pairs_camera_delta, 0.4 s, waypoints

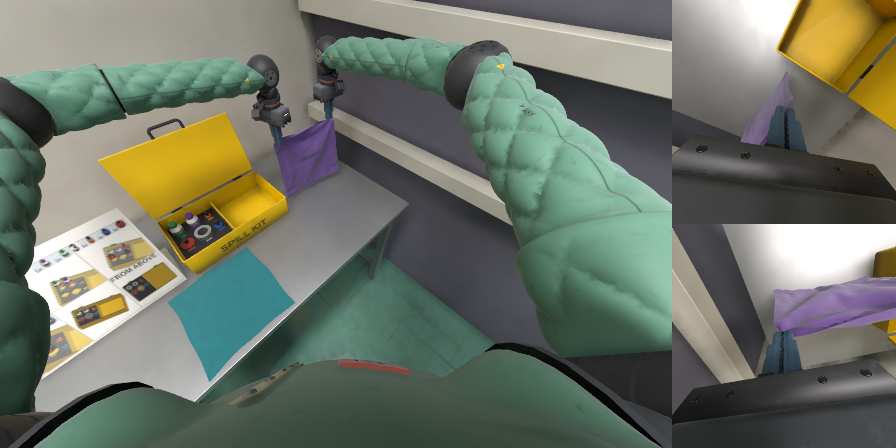R -28 -436 902, -1 61 79, -73 54 -42, 2. L -204 -295 794, 0 61 80, -88 -38 29, 2. Base. Head -5 52. Camera 752, 0 -61 -79

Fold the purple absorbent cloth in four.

R: position x=+1 y=-1 z=+2 rotation rx=-0.3 ry=+0.1 rz=+0.0 grip=+2 | L: position x=+0 y=+0 z=-1 rotation rx=-0.1 ry=+0.2 rz=+0.3 grip=-2 | base forward=+0 left=+0 turn_left=+0.0
